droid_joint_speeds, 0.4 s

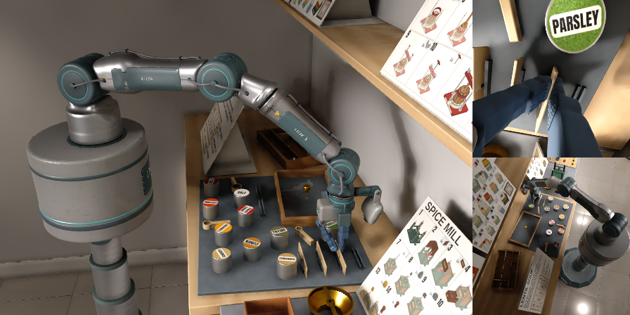R joints 25 80 50 0 50 67, 686 -308 31, 0 0 -100, 100 -4 0, 2. Torso joints 410. Base. Camera 330 -1383 847, 7 90 -43, 99 -10 -4

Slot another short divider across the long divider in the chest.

[-0.01, -0.16, 0.14, 0.00, 0.02, 0.01, 1.00, 0.000, 0.000, 0.000, 0.000]
